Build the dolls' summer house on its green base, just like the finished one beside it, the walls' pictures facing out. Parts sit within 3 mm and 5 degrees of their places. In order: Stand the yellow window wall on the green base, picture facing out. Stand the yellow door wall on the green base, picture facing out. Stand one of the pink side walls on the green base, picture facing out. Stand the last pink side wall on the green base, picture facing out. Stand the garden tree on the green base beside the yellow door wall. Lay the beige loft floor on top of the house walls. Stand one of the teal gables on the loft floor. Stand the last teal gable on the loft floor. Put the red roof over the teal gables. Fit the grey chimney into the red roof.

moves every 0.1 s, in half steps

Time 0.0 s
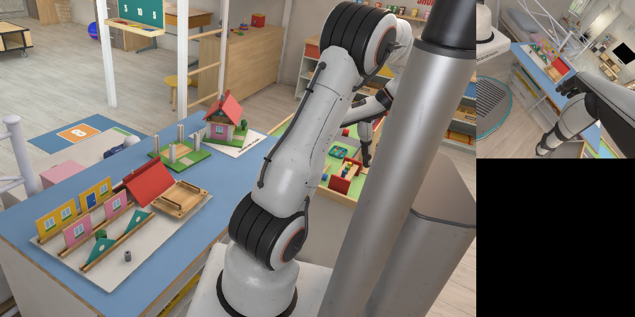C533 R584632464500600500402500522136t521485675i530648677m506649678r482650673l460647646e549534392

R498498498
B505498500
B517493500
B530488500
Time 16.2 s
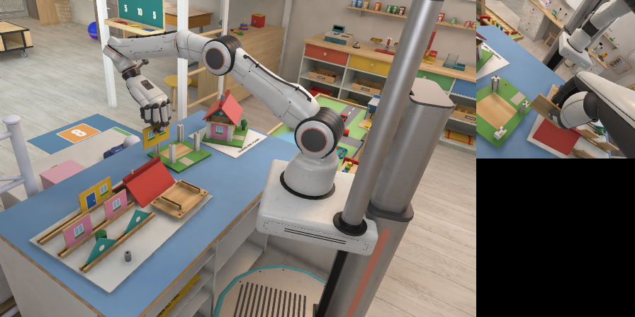C533 R436658536500600500587500450000t524560675i531582677m506580675r486557594l469556584e495577502

B497492500
hold
R502498496
hold
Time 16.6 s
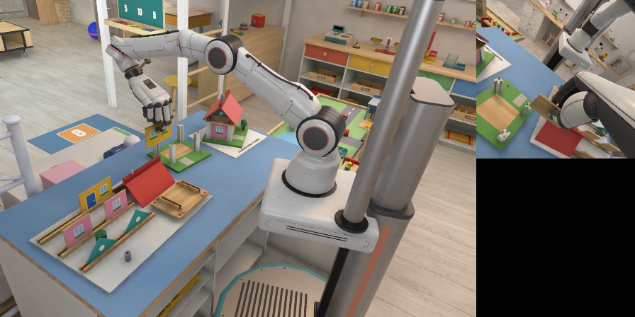C533 R437658538500600500587500450000t524560675i531582677m506580675r486557594l469556584e496577503

hold
R502496502500496500500
R502494504500490500500
R504490506500480500500
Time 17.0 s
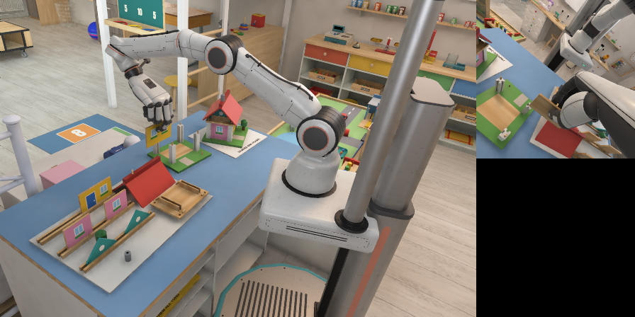C533 R437658538500600500588500452000t524560675i531582677m506580675r486557594l469556584e496577503

R504484510500472500500
R504482512500468500500
R504482514500466500500
R504480516500464500500
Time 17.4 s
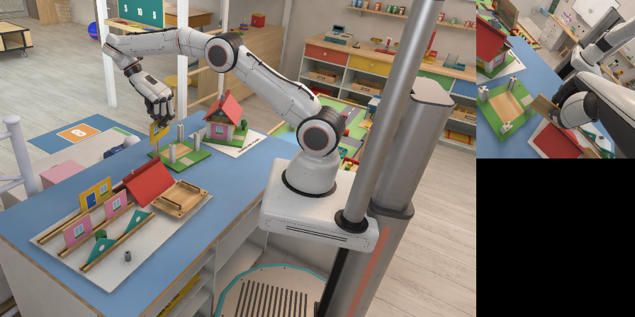C533 R437654541499600500597500475000t524560675i531582677m506580675r486557594l469556584e496574501

R504480516500464500500
R504480514500464500500
R504480514500462500500
R504480514502462500500
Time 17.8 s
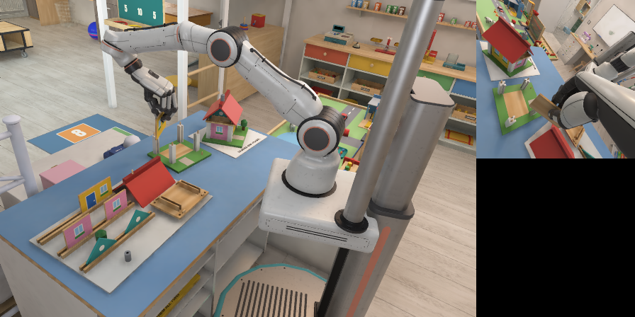C533 R438650545499600499600501504000t524560675i531582677m506580675r486557594l469556584e498569498

R504480516502464500500
R504478516500464500500
R504480514500464500500
R504480514500464500500
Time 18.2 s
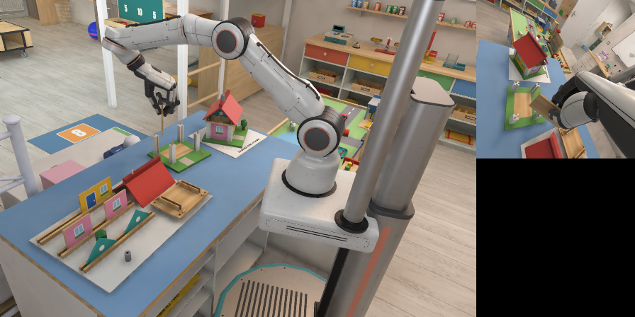C533 R438646548500600498595501531000t524560675i531582677m506580675r486557594l469556584e502562494

R504480514500464500500
R504480516502462500500
R504480516502464500500
R504478516500464500500
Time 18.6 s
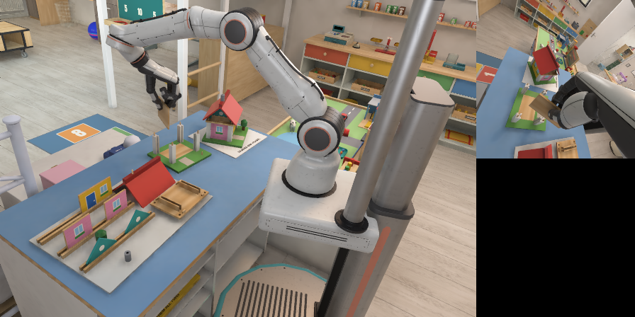C533 R438642552500600498582500557000t524560675i531582677m506580675r486557594l469556584e507555491

R504480516500464500500
R504480514502464500500
R504480514502464500500
R504478514500462502500
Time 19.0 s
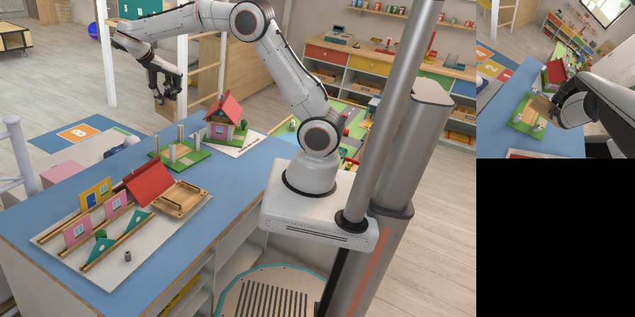C533 R439638555502600499564500577000t524560675i531582677m506580675r486557594l469556584e513548489

R506478516500464502500
R506478516500464500500
R504480514500464500500
R502480514500464500500
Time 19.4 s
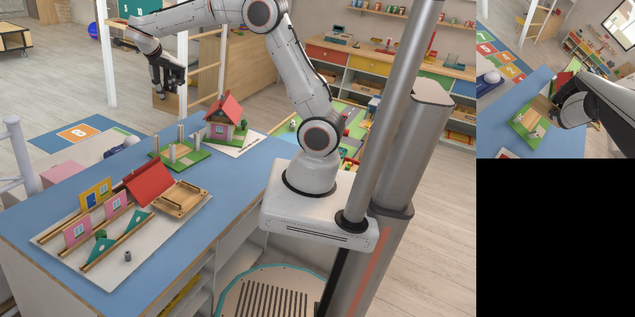C533 R439634559502600498539501592000t524560675i531582677m506580675r486557594l469556584e521542487

R504480516500464502500
R504480516500464502500
R504480516502464502500
R504478514502464502500
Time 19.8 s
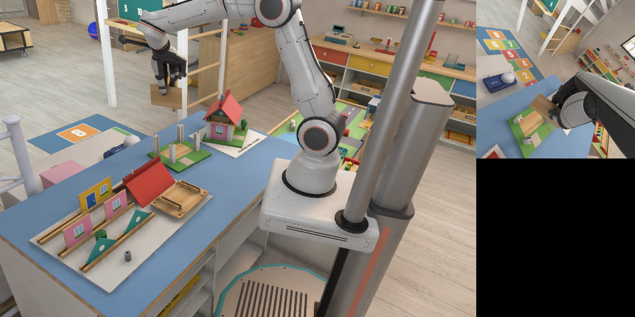C533 R440631562503600499516501599000t524560675i531582677m506580675r486557594l469556584e528537486

R506478516500464500500
R504478516500464500500
R504480516500464502500
R504480514500464502500
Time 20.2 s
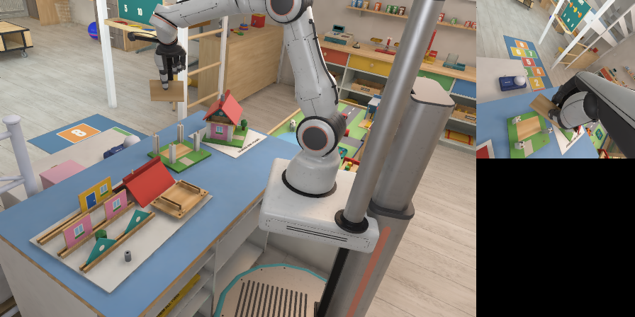C533 R440627566503600500484501599000t524560675i531582677m506580675r486557594l469556584e535534485

R506478514500464502500
R504478516500462502500
R506480516500464502500
R504480516500464502500
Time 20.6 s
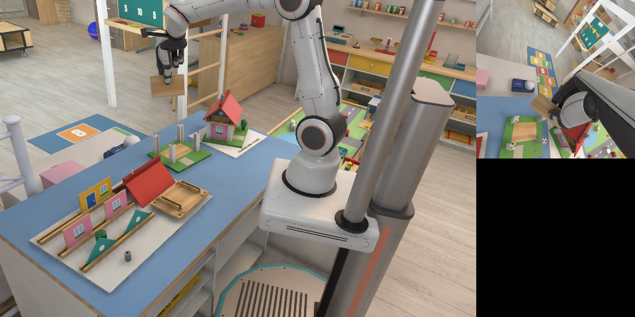C533 R441623569503600501457501590000t524560675i531582677m506580675r486557594l469556584e540532485

R504478516500464502500
R504478516500464502500
R504480516500464500500
R506480516500464500500
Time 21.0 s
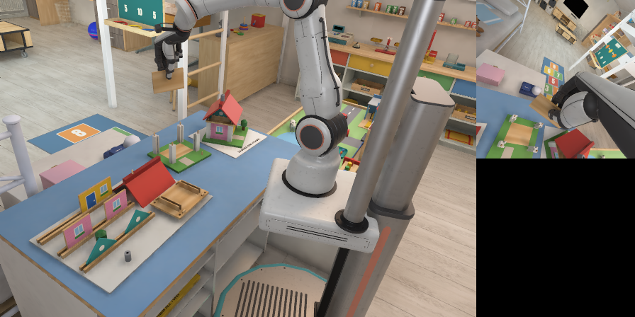C533 R441618573503600502434501575000t524560675i531582677m506580675r486557594l469556584e543531487

R506482514498466502500
R504486512498472502500
R502492510500476502500
R502500504500486502500
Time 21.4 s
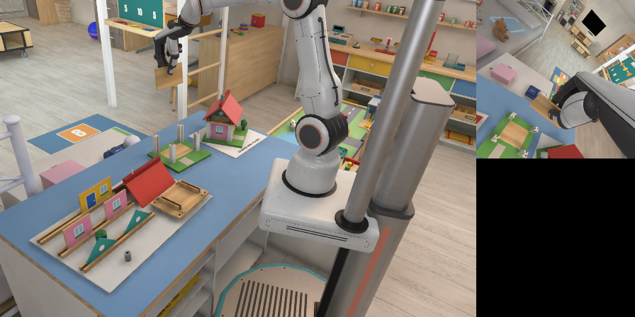C533 R441616576503600503419501558000t524560675i531582677m506580675r486557594l469556584e543532490

R502500500498494500500
hold
R502500500500500502500
hold
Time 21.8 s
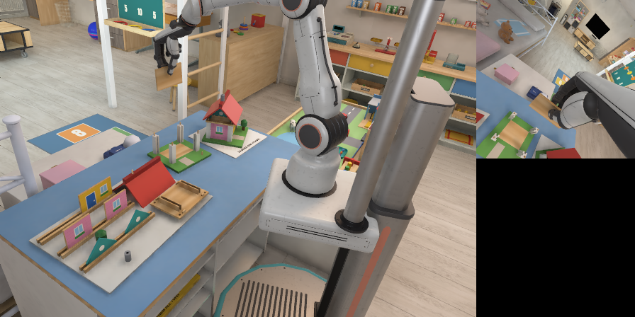C533 R441616576502600502417501556000t524560675i531582677m506580675r486557594l469556584e543532490

hold
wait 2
R502496496
hold
hold
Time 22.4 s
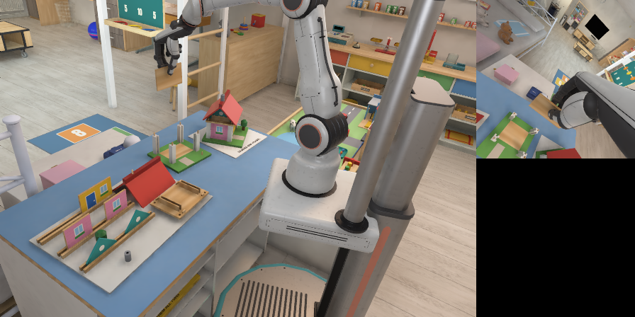C533 R441616576502600502417500556000t524560675i531582677m506580675r486557594l469556584e544532490

R502498498
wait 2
R502500498
R502508498e500512500
R502520498e500524500
R502532498e500536500
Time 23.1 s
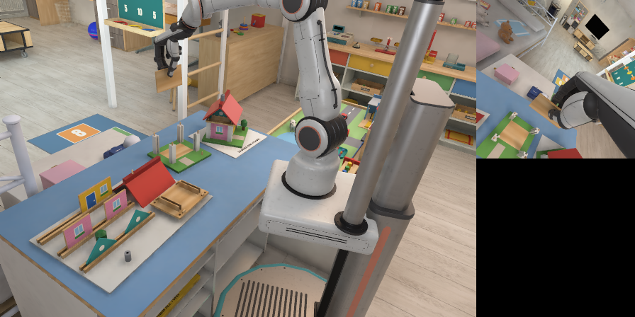C533 R441619576502600502417500556000t524560675i531582677m506580675r486557594l469556584e544534490

R502542498e498542500
R502550498e498544502
R502548500e498542502
R502542500e498542502
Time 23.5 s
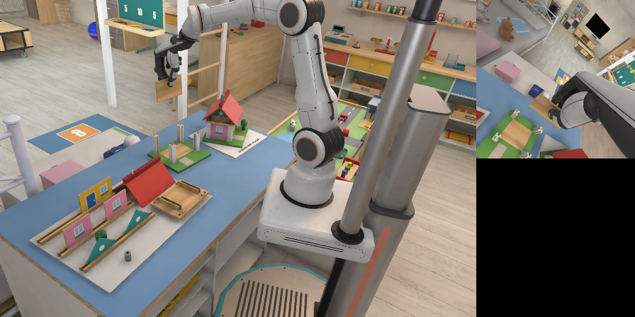C533 R441630576502600502417500556000t524560675i531582677m506580675r486557594l469556584e543544490

R502538498e500542500
R502538498e500542500
R502540498e500542500
R502542500e500542500
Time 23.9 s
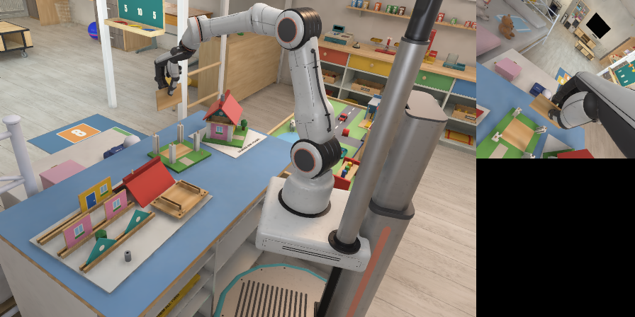C533 R441639576502600502417500556000t524560675i531582677m506580675r486557594l469556584e543553490

R502540498e500542500
R502538498e500542500
R502538498e500542500
R502538500e500542500
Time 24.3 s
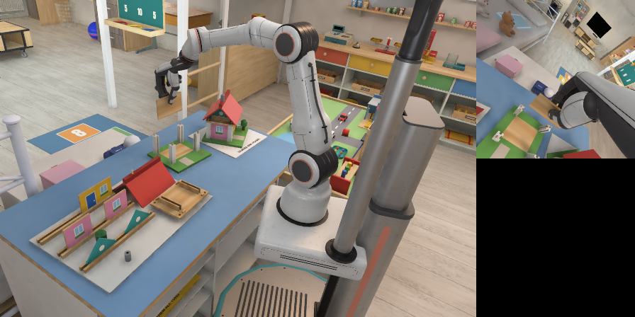C533 R441648576502600502417500556000t524560675i531582677m506580675r486557594l469556584e543562490

R502538500e500542500
R502538498e500542500
R502538498e500542500
R502534498e500542500
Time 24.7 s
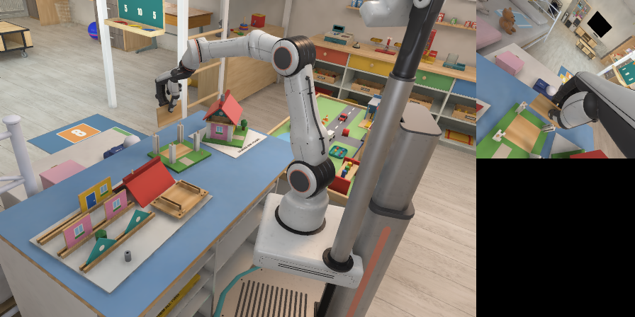C533 R441657576502600502417500556000t524560675i531582677m506580675r486557594l469556584e543571490

R502524498e500538498
R502512500e500524500
hold
hold
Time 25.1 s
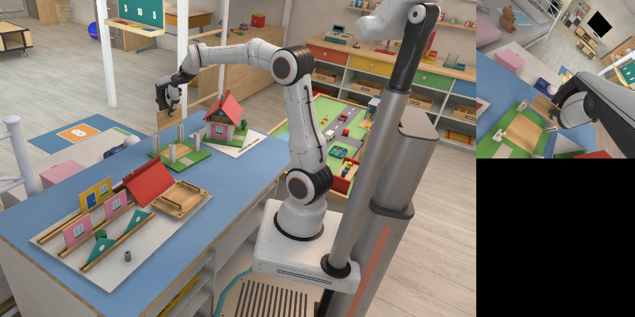C533 R441661576502600502417500556000t524560675i531582677m506580675r486557594l469556584e544576490

hold
hold
hold
hold
R502498498
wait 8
R500498498
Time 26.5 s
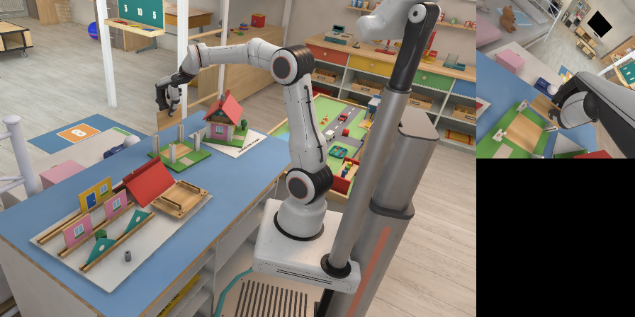C533 R441661576502600502417500556000t524560675i531582677m506580675r486557594l469556584e544576490

R496500496504496504500
R492500494506494506500
R496502496
R500508498
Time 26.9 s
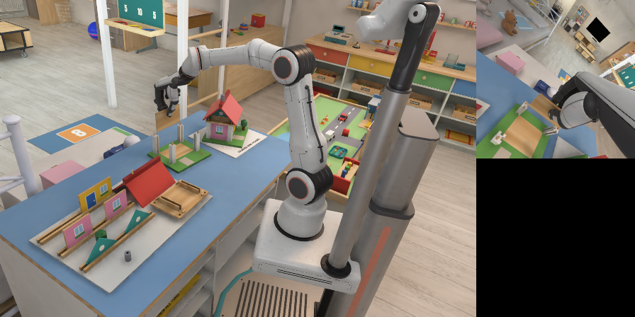C533 R440661576499600505416497553000t524560675i531582677m506580675r486557594l469556584e544576489

R502512500
R502510500
R502506498
R502506498
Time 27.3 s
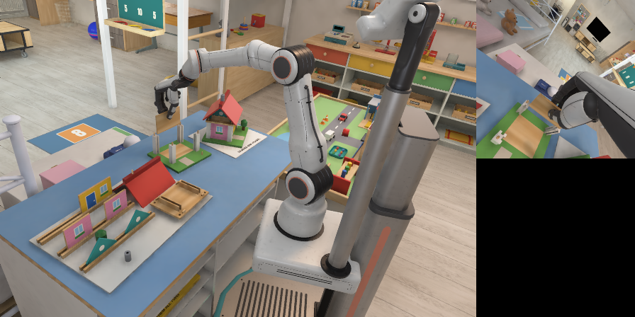C533 R440664576499600505416497554000t524560675i531582677m506580675r486557594l469556584e544576490

R502504498
R502504498
R502502498
R502502498
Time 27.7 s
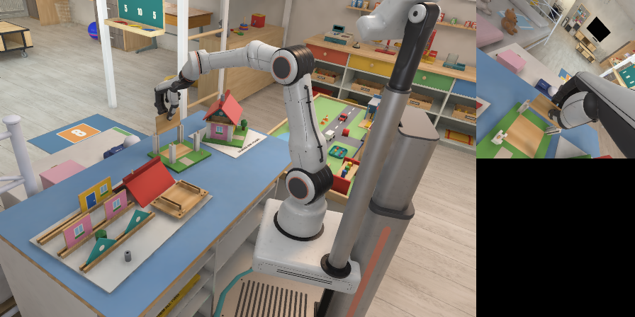C533 R440665575499600505416497554000t524560675i531582677m506580675r486557594l469556584e544576490

R502502498
R500502498
hold
R500500498500500502500
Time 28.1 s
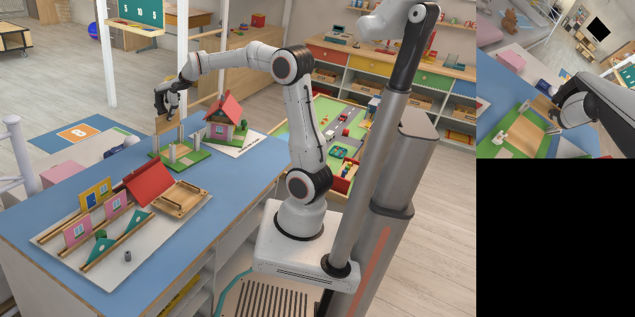C533 R440666575499600505416497554000t524560675i531582677m506580675r486557594l469556584e543576490

R502500500498500504500
R504500502496500504500
R504500502496500502500
R504502500
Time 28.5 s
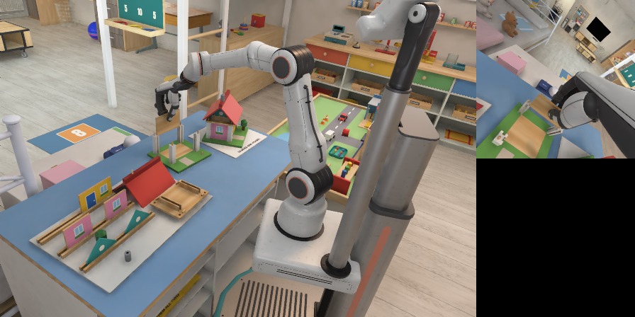C533 R440666576497600503416496554000t524560675i531582677m506580675r486557594l469556584e544576491

R504504500
R502504498
hold
hold
hold
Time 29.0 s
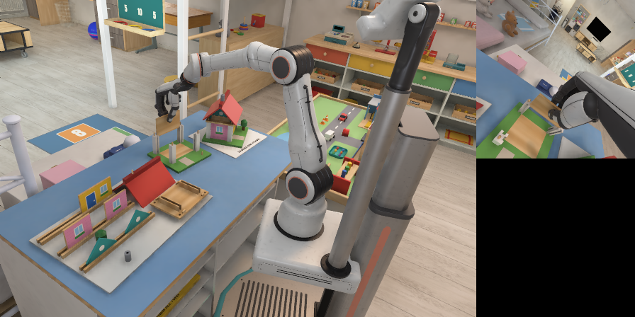C533 R440667576497600503416496554000t524560675i531582677m506580675r486557594l469556584e543577491

R502508500
R502520500
R502536498
R502548498
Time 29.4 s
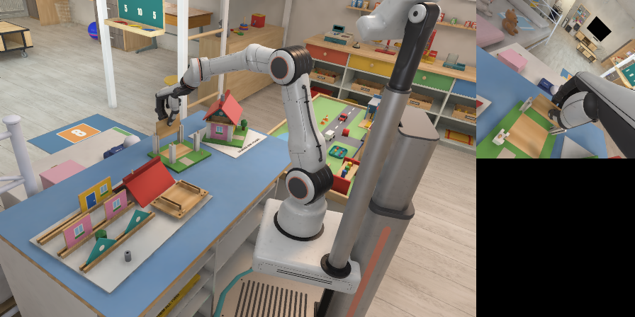C533 R440672576497600503416496554000t524560675i531582677m506580675r486557594l469556584e542577492

R504556498
R504554500
R504546498
R502534498500500502500
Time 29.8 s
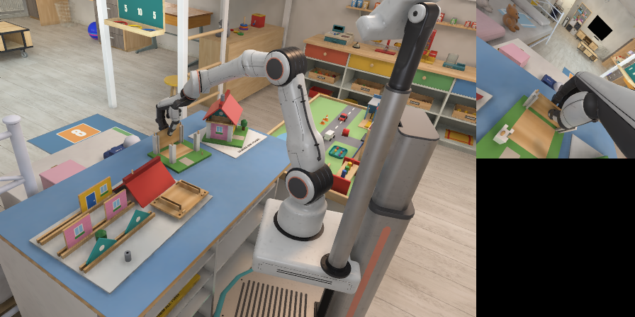C533 R440684576497600502415496553000t524560675i531582677m506580675r486557594l469556584e540579495

R502520498
R502510498
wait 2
R502498500t498504499i499491497m500493497
R502500500t499501500i500497499m500498499
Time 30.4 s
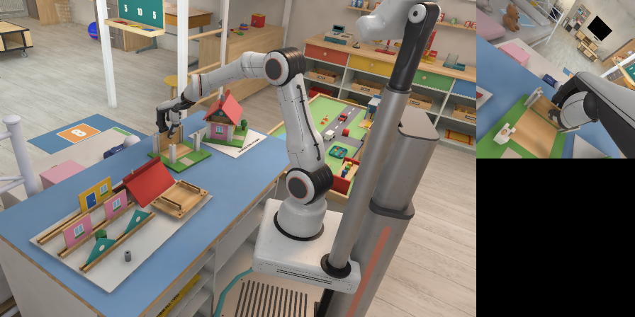C533 R440687576497600502416496553001t523558676i531582677m505579675r486557594l469556584e539579495

Rt500500499i500501500m500501500
R502498498t501501499i500502500m500502500
R502496498t500500499i500503500m500503500
R502492498t500499500i500503500m500503500
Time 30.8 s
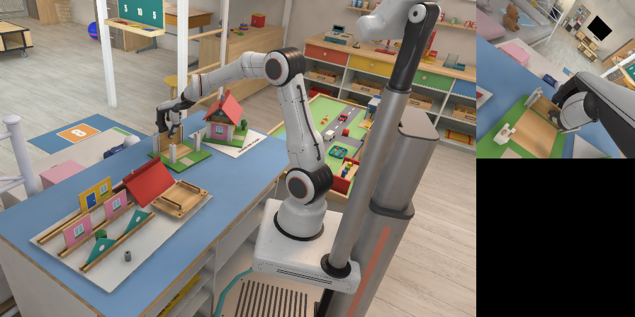C533 R440687576497600502416496553005t524557675i531585677m506582675r486557594l469556584e539579495

R502486498t500492500i500506500m500506501
R500476498t499487501i501508501m501509502
R498458494t498488501i502506501m502507502
R496446486i502502501m503503502
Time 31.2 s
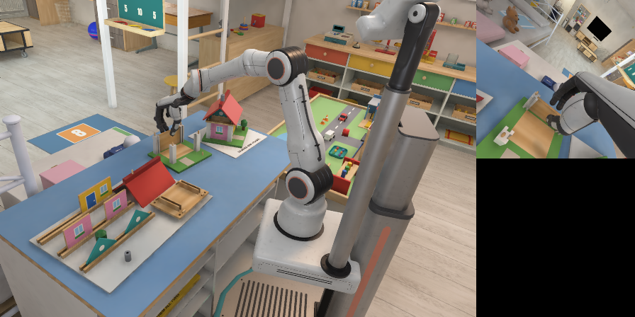C533 R440682575497600502416496553025t523546676i532592677m507591677r486557594l469556584e540578494

R488444466t499497500i501498500m502500501
R479454444t499498500i501498500
R469470424498500498500
R465486410498498498500
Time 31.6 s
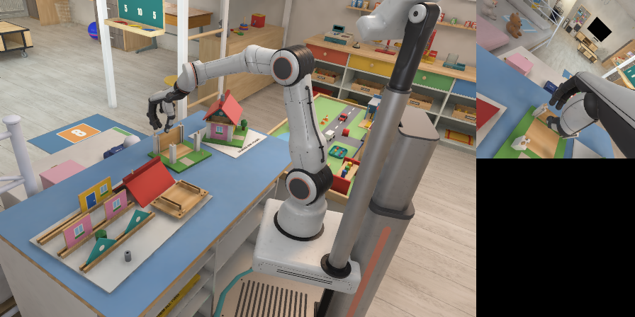C533 R434672562497600502416497554027t521542676i534591678m509591678r486557594l469556584e543576487

R461494404
R461496402
R461500402498498498500
R461500402
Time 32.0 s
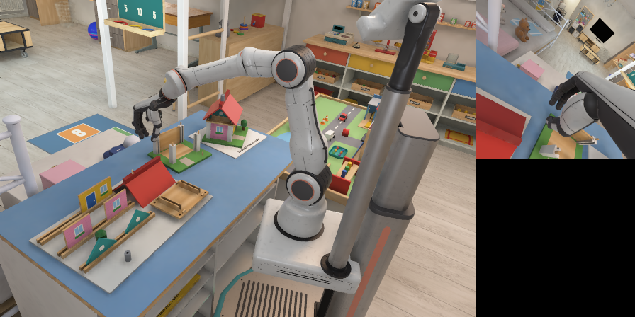C533 R425672541498600502415498553027t521542676i534591678m509591678r486557594l469556584e543574481

R461500404
R461498402498498500500
R461498404
R461498404498498500500
